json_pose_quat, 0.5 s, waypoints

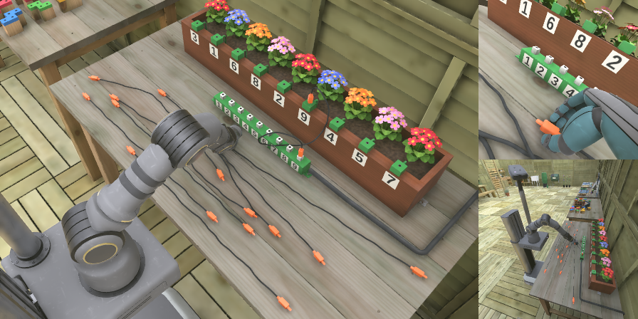R 540 152 15, -4 31 -95, 99 13 0, 21, tips 13 21 104, 18 55 105, 3 55 105. Base. Camera -2 -494 1035, 41 45 -79, 74 -67 0
{"arm": {"position": [0.540, 0.152, 0.015], "rotation": [0.118, -0.652, -0.742, -0.105], "gripper": 0.021, "thumb": [0.013, 0.021, 0.104], "index": [0.018, 0.055, 0.105], "middle": [0.003, 0.055, 0.105]}, "base": [0.000, 0.000, 0.000]}

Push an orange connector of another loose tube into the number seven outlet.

{"arm": {"position": [0.538, 0.152, 0.012], "rotation": [0.118, -0.657, -0.737, -0.105], "gripper": 0.006, "thumb": [0.013, 0.029, 0.104], "index": [0.018, 0.047, 0.105], "middle": [0.003, 0.047, 0.106]}}
